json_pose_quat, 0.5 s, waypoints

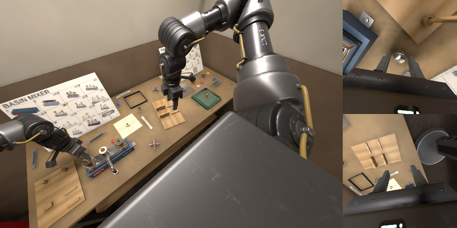R 399 -300 233, 0 0 -100, -96 27 0, 57. L 570 181 22, 0 0 -100, 87 49 0, 47. Base. Camera 108 -48 643, 47 -40 -79, -65 -76 0
{"right": {"position": [0.399, -0.300, 0.233], "rotation": [0.000, -0.602, 0.798, -0.002], "gripper": 0.057}, "left": {"position": [0.570, 0.181, 0.022], "rotation": [0.000, -0.507, -0.862, 0.000], "gripper": 0.047}, "base": [0.000, 0.000, 0.000]}

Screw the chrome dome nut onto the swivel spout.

{"left": {"position": [0.570, 0.181, 0.014], "rotation": [-0.001, -0.506, -0.862, -0.001]}}
